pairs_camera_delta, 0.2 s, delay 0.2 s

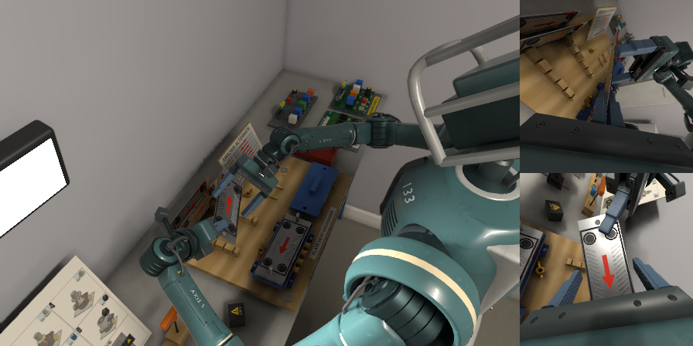R -72 76 997, -65 76 9, -70 -54 -47, 91. L -94 127 940, 49 -18 85, 71 -48 -51, 3. Base. Camera 946, 2 -71 -71

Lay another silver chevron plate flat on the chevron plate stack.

R: position x=+0 y=-1 z=-1 rotation rx=+0.0 ry=+0.0 rz=+0.1 grip=-40 | L: position x=+0 y=+0 z=-1 rotation rx=+0.4 ry=+0.1 rz=-0.1 grip=-3 | base forward=+0 left=+0 turn_left=+0.0
